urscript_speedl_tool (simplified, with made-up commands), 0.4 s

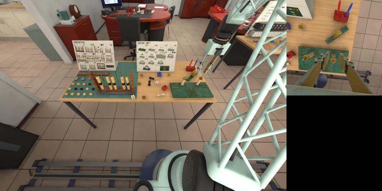R 517 521 687, 0 100 0, 100 0 -3, 44. Base. Camera 1447, 0 79 62, 100 0 0

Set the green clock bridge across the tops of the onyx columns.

speedl(in_tool([0.157, -0.001, 0.051, 0.01, 0.01, 1.19]), a=5)
rq_move(195)
set_base([0.000, 0.000, 0.000])
